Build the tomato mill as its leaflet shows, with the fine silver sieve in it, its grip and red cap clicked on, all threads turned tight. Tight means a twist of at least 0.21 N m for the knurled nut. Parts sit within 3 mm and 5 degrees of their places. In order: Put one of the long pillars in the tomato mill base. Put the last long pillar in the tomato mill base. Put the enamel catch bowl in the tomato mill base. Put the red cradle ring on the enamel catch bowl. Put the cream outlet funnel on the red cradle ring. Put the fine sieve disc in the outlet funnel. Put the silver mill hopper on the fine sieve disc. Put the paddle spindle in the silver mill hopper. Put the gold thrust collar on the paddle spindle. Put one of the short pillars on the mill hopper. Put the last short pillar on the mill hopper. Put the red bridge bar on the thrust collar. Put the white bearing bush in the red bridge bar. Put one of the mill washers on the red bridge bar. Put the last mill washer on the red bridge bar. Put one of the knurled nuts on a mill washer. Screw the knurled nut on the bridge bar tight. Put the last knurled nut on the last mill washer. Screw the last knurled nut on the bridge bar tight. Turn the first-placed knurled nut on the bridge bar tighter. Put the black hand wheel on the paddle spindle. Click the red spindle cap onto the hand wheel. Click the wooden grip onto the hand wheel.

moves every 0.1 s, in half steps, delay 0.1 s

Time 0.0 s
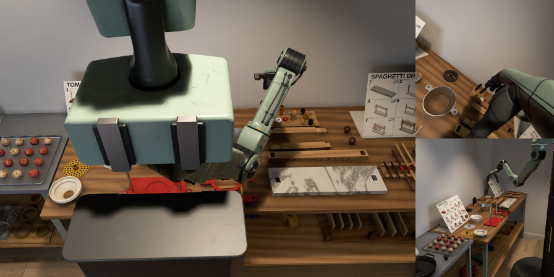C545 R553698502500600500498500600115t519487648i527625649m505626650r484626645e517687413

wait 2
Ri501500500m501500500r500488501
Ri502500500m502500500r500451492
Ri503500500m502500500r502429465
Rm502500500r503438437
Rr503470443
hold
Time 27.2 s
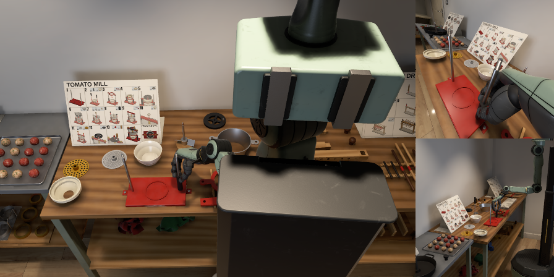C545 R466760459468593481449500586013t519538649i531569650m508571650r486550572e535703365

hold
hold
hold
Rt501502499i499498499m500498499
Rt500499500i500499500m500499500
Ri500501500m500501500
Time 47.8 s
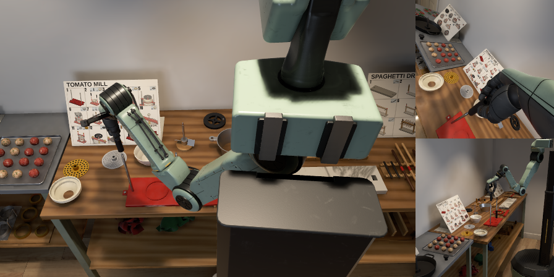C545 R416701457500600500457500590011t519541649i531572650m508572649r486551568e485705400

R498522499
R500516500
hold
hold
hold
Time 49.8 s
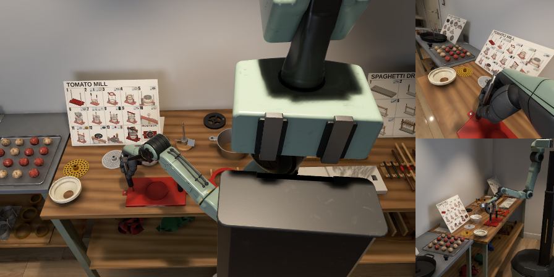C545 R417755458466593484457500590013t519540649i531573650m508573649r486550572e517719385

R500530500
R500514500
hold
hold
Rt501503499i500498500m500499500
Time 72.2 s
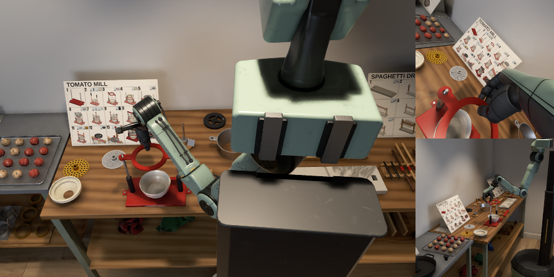C545 R437728472504599490469511594009t519542648i531571650m509570649r486552567e502712400

R504502501
R501502503
hold
R498502499
R499502497
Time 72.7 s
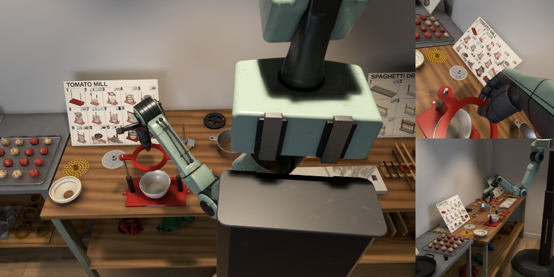C545 R437729472504599490469511594009t519542648i531571650m509570649r486552567e502712400

R501504498
hold
hold
hold
R500492500
R500486500
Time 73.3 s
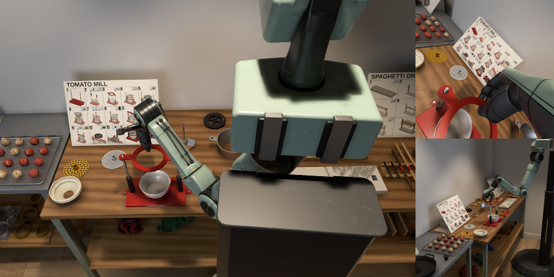C545 R437730472504599490469511594009t519542648i531571650m509570649r486552567e502712400

R500484500
R500484500
Rt501522492
R500496500
hold
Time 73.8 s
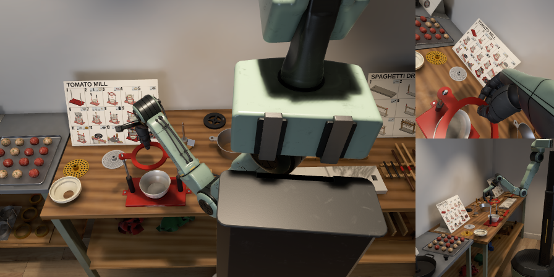C545 R437726472504599490468511594009t519542648i531571650m509570649r486552567e501712401

hold
R500506500498500499500
R499512502497500497500
R497510501
R497502503
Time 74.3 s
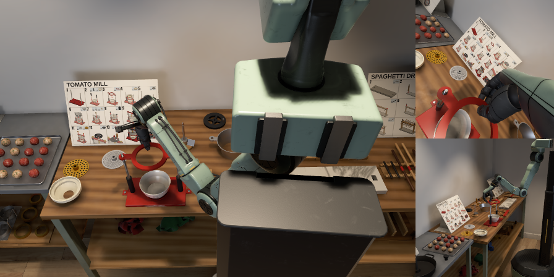C545 R437728472505599489469512594009t520542648i531571650m509570649r486552567e501712401

R498500499
R500500496
R501502496
R503502497
R504502500
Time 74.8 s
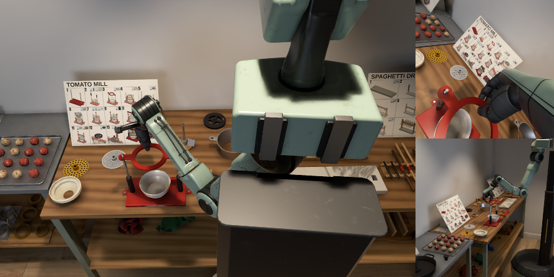C545 R436729472505599489469512594009t520542648i531571650m509570649r486552567e501712401

R504500501
R501500503
R499500504
hold
R498502499
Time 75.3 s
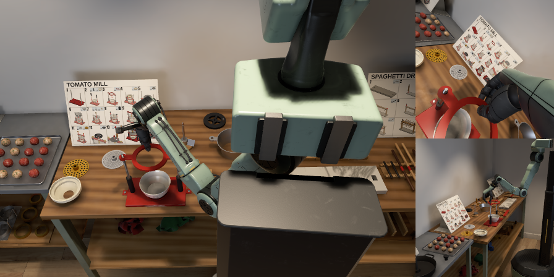C545 R437729472505599489469512594009t520542648i531571650m509570649r486552567e501712401

R499504497
hold
R500502500
hold
hold
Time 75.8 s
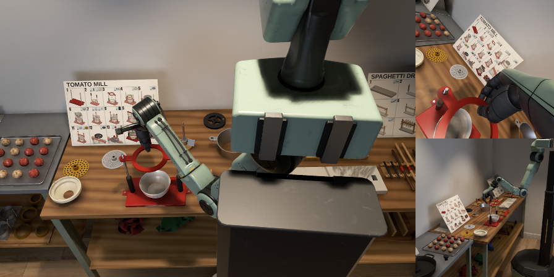C545 R437730472505599489469512594009t520542648i531571649m509570649r486552567e502712400

hold
R500520500
R500544500
R500554500497500501500
R500558500
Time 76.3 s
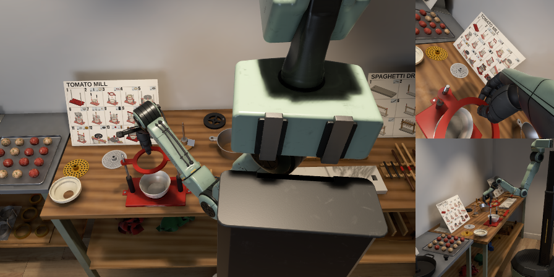C545 R437736472505599489469513594009t520542648i531571649m509569649r486552567e504713398

R500558500
R500556500
R500554500500500500500
R499560502
R498548506t502513495i499496499m499496499
